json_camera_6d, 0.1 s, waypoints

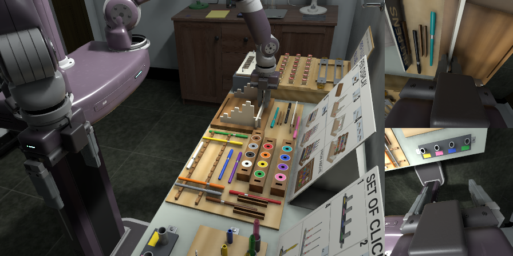R -206 89 547, 7 82 56, -35 55 -76, 94. L 263 -93 1170, 7 82 56, -93 -15 34, 14. Base. Camera 1459, -8 -82 -56
{"right": {"position": [-0.206, 0.089, 0.547], "rotation": [0.933, 0.141, -0.331, -0.352, 0.549, -0.758], "gripper": 0.094}, "left": {"position": [0.263, -0.093, 1.170], "rotation": [-0.363, 0.548, -0.754, -0.929, -0.149, 0.338], "gripper": 0.014}, "base": [0.000, 0.000, 0.000]}

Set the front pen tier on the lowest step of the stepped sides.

{"right": {"position": [-0.205, 0.089, 0.547], "rotation": [0.933, 0.140, -0.332, -0.352, 0.549, -0.758], "gripper": 0.094}, "left": {"position": [0.263, -0.099, 1.164], "rotation": [-0.364, 0.549, -0.752, -0.928, -0.140, 0.346], "gripper": 0.014}, "base": [0.000, 0.000, 0.000]}
